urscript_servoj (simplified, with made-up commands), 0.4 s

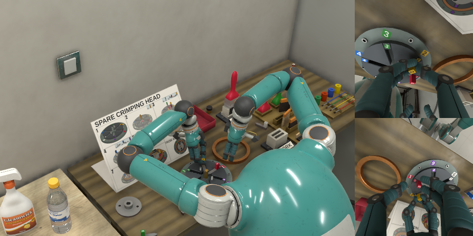R joints 115 59 -62 138 98 -93 -17, 348 -80 905, 11 6 -99, -53 85 -1, 26, tips 0 -22 146, 12 21 146, -12 21 147. L joints 109 44 -68 98 -74 86 18, 431 -13 851, -27 -19 -94, 50 -86 3, 0, tips 0 10 145, 12 -1 144, -12 -12 147. Torso joints 363. Base. Camera -616 921 2172, 62 -48 -63, -60 -80 2
right: servoj([2.0068, 1.0369, -1.0805, 2.4034, 1.7094, -1.6164, -0.3006])
right: rq_move(202)
right: set_thumb([0.000, -0.022, 0.146])
right: set_index([0.012, 0.021, 0.146])
right: set_middle([-0.012, 0.021, 0.147])
left: servoj([1.9028, 0.7629, -1.1816, 1.7179, -1.2918, 1.5092, 0.3218])
left: rq_move(255)
left: set_thumb([0.000, 0.010, 0.145])
left: set_index([0.012, -0.001, 0.144])
left: set_middle([-0.012, -0.012, 0.147])
set_torso([0.363])
set_base([0.000, 0.000, 0.0000])

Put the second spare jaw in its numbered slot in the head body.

right: set_thumb([0.000, -0.023, 0.146])
left: servoj([1.8954, 0.7608, -1.1860, 1.7178, -1.2998, 1.5034, 0.3192])
left: set_thumb([0.000, 0.000, 0.141])
left: set_index([0.012, -0.002, 0.144])
left: set_middle([-0.012, 0.003, 0.141])
set_base([0.000, 0.000, -0.0002])
